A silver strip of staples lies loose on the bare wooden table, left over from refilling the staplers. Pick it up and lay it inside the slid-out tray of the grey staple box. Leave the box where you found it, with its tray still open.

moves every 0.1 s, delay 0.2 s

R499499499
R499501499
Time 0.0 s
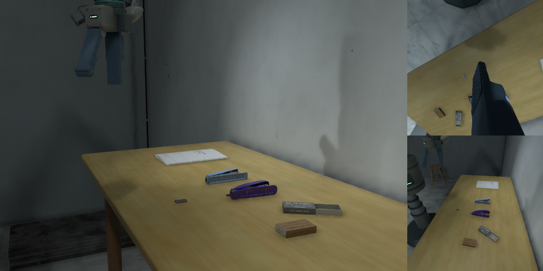C510 R449511461500600500533500595090e385378448

R499506500e501508500
R498513500e500516500
R498520500e500522500
R499524499e503524500
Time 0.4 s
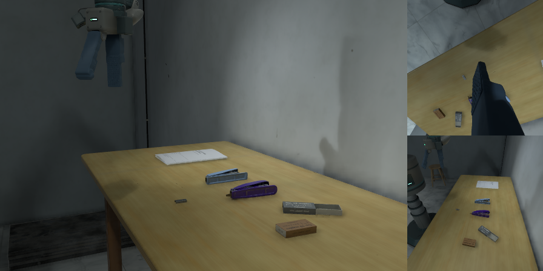C510 R449514462500600500533500594090e386379448

R499526499e505525501
R499523499e503523500
R499520500e501522500
R499519500e500522500
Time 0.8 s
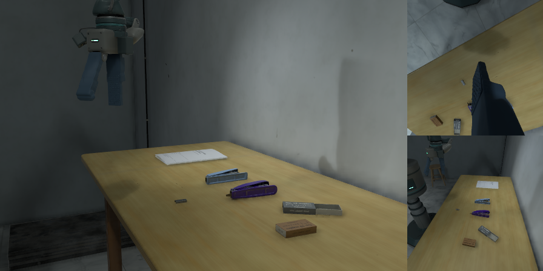C510 R449524461500600500533500594090e386388448

R499521500e501523500
R499521499e501523500
R498520499e501522500
R498519499e501521500
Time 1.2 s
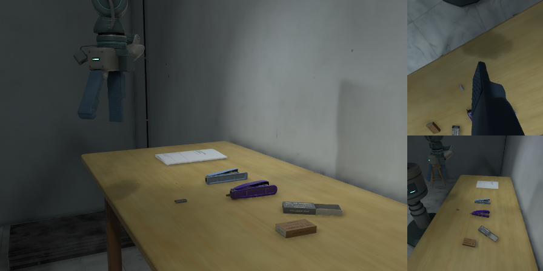C510 R449534462500600500533500594090e386397448

R499519500e501521500
R499516500e499521500
R499510500e497516499
hold
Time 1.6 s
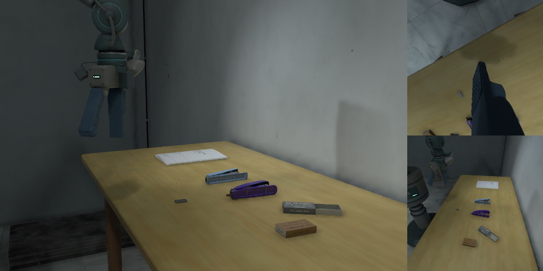C510 R449542462500600500533500594090e386406448

R499499499
hold
hold
hold
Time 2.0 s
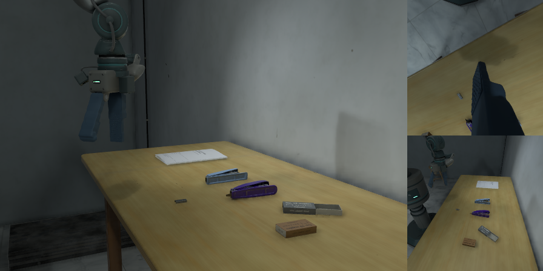C510 R449544462500600500533500594090e385410448

R507501497501504499460
R517504494503510499460
R529507490504516498460
R538510487505521497500
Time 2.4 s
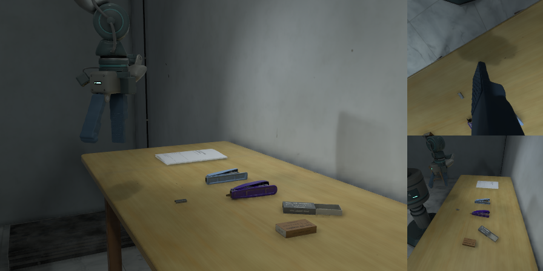C510 R451544461501600501536499593090e386410448

R545513485506525495471
R547515484506527494500
R547517484505527494500
R545520485504526494500
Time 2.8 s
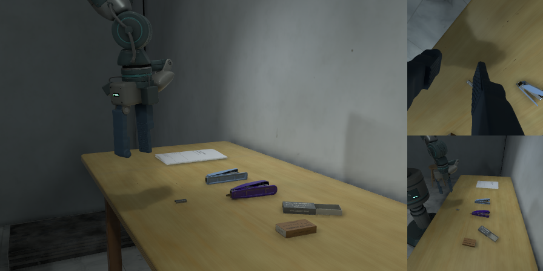C510 R468550456506600508563490577043e396416445

R539523487504524493500
R530524490503521493500
R517521494502516495500
R508516497501511496500
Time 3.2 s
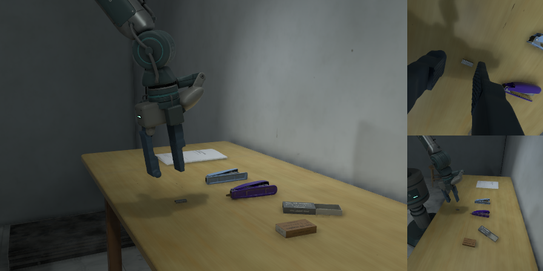C510 R484558451515598510583482552043e408426442

R502508499
hold
hold
hold
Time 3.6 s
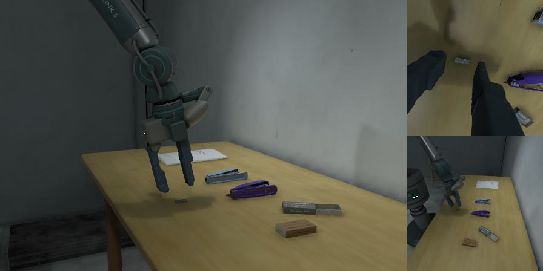C510 R490565449522597509590476537043e413430441

hold
R498498499
R498497499
hold
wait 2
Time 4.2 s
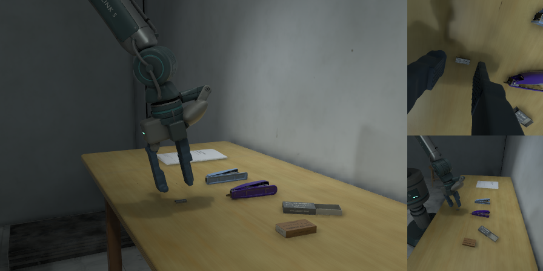C510 R489565449522597509590476537043e412430441

R499507499500501500484
R500515498
R500517498
R499514499
R498510500500500500500
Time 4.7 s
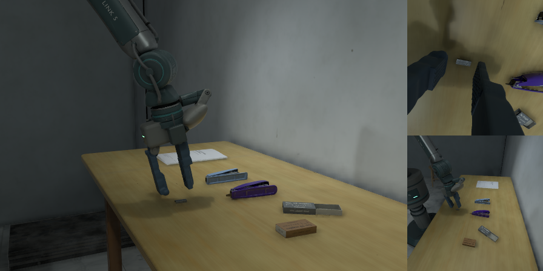C510 R490568449522597509590476536033e414432441

R498508500
R499505500
R499504499
R499504499
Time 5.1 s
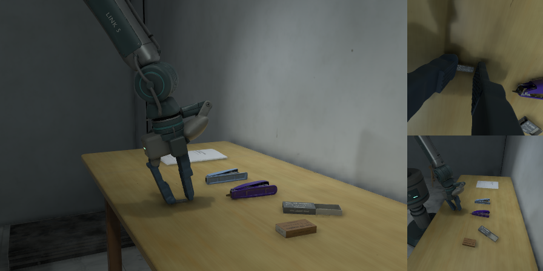C510 R490573449522597509590477536027e417435441

R500505500500500500496
R500505500
hold
R501504500501500499497
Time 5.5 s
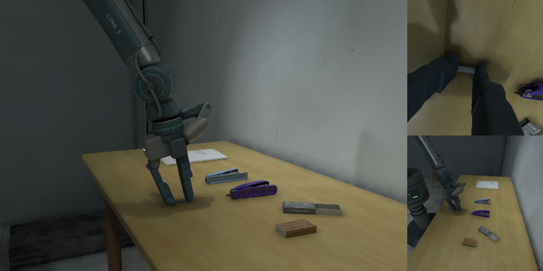C510 R489574449521597508591478536025e417436441

hold
hold
R501500500
R501496500
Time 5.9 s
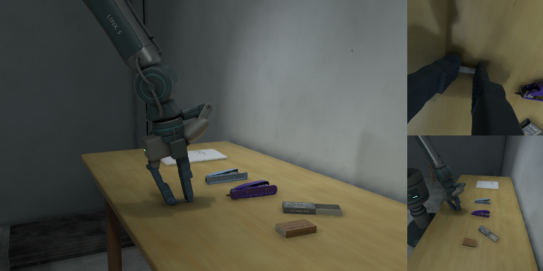C510 R489574449521598508591478536023e417436441

R502488500
R503479499
R514471496500502498500
R526468493501505497500
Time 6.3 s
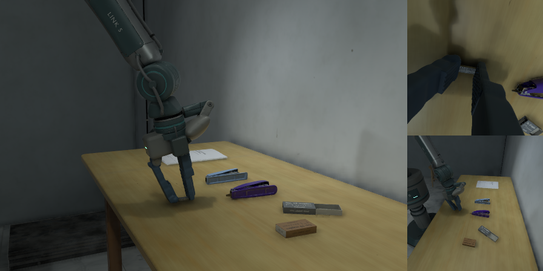C510 R490572449521597509591477536023e417435441

R538471491501508497500
R545477489501510496500
R550484488501511495500
R551489487501511495500
